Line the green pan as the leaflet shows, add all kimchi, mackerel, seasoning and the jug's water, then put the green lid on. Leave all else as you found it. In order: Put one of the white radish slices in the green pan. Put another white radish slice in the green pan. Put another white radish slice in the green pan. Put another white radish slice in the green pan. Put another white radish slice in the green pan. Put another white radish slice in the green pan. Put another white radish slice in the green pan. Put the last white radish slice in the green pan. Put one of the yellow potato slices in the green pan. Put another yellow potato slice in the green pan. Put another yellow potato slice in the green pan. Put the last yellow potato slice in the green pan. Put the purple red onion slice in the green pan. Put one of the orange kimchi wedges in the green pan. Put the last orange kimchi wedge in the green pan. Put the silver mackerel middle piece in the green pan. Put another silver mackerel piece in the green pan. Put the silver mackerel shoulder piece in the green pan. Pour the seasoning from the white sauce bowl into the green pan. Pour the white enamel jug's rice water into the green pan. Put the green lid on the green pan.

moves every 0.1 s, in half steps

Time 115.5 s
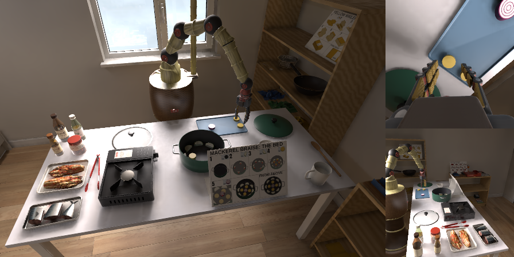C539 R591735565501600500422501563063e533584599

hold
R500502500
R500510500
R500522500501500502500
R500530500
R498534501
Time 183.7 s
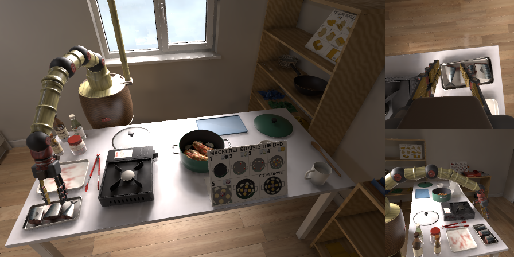C539 R348713389504593464401500489054e338611513

hold
hold
hold
R500498504
R500510509500498500500
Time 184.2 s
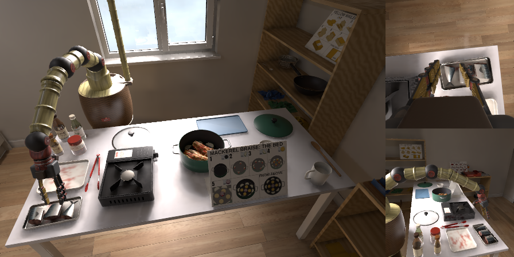C539 R347713389504593464401500489054e338611513

R500526513500496500500
R501548520500494500500
R499560525500492500500
R499556525500492500500
R502534517
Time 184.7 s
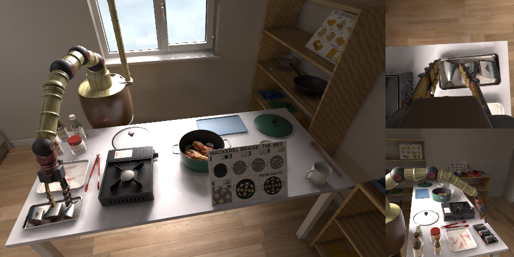C539 R347726393506594465401500483054e338614513

R501514511498498501500
hold
hold
hold
R499506503
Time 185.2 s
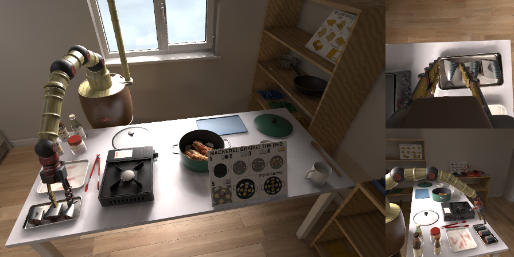C539 R348728394506593464402500482054e338614513

R498514501502500499500
R498528501
R498538501
R499544503
R499542503
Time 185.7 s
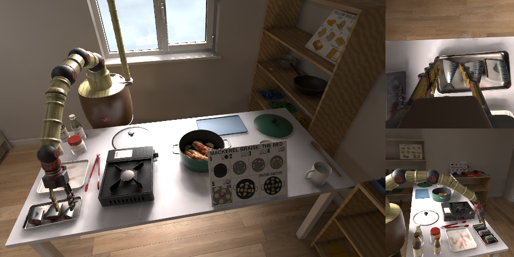C539 R347737394506594466402500482054e338621511

R499538503
R499532503
R499520503
R500512504
hold
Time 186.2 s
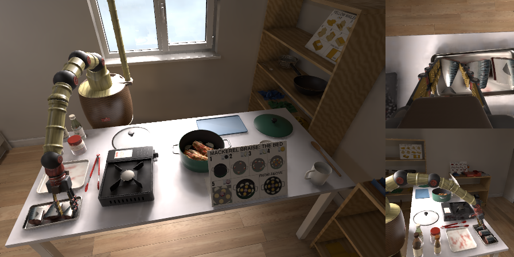C539 R347746394506594465402500482054e338627510

hold
R499496503
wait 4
R502496504
hold
hold
